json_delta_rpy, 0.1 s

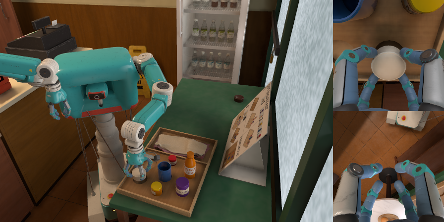R 329 -164 221, 0 -1 -100, 54 84 -1, 32, tips 0 -22 123, 23 0 123, 0 23 123, -23 0 123. L 602 114 52, 0 1 -100, 99 13 0, 53, tips 0 33 123, 33 0 123, 0 -33 123, -34 0 123. Base. Camera 1353 46 841, -81 21 -55, 27 96 -3

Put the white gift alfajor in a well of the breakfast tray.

{"left": {"position": {"x": 1.3, "y": 1.3, "z": -0.8}, "grip": 0.30}}
